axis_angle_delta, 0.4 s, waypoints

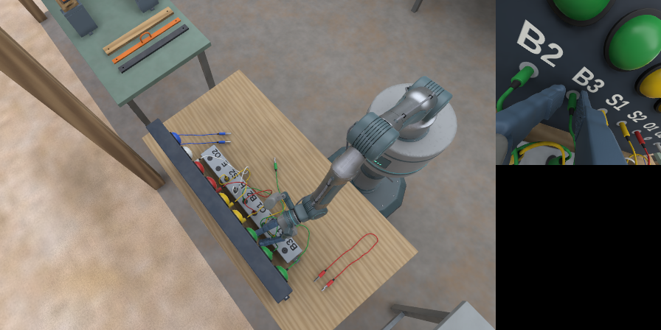R 791 -34 154, 92 -25 -29, -11 -90 42, 23. Base. Camera 836 158 1382, -15 -33 -93, -78 61 -9

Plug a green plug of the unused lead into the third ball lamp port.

position: -0.9 0.1 0.4; rotation: 0.31 -0.07 -0.95 0.1; gripper: 2.3
base: 0.0 0.0 0.0
